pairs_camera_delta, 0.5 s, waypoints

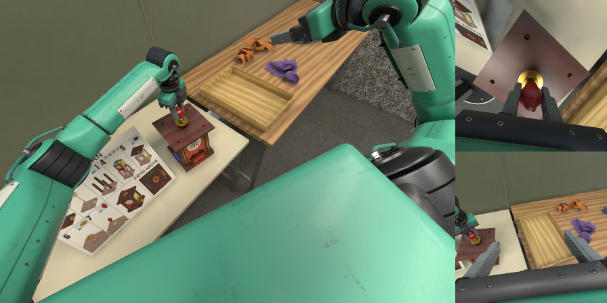R 159 -296 432, -40 -35 85, 79 -60 12, 110. L -190 -149 710, -1 53 85, 33 -80 50, 32. Base. Camera 799, 0 -54 -84

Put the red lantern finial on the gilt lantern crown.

R: position x=+0 y=+0 z=+0 | L: position x=+0 y=+7 z=+10 rotation rx=+0.2 ry=+0.3 rz=+0.7 grip=-10 | base forward=+0 left=+0 turn_left=+0.0
